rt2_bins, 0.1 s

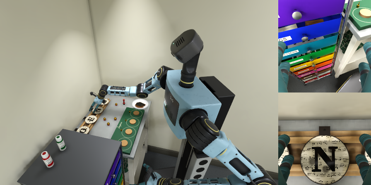R 586 -508 62, 46 -19 -87, -39 -92 0, 104, tips 19 -60 131, 19 60 131, -19 60 131, -19 -60 131. L 296 179 112, 63 -58 -52, -68 -74 -1, 112, tips 19 66 131, 19 -66 131, -19 -66 131, -19 66 131. Base. Camera 362 591 939, -12 -81 -57, -99 14 0

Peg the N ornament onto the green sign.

0 128 128 124 127 128 128 17 128 128 128 128 128 128 128 128 128 128 128 128 128 128 128 128 128 128 0 128 128 128 128 128 128 128 128 128 128 128 128 128 128 128
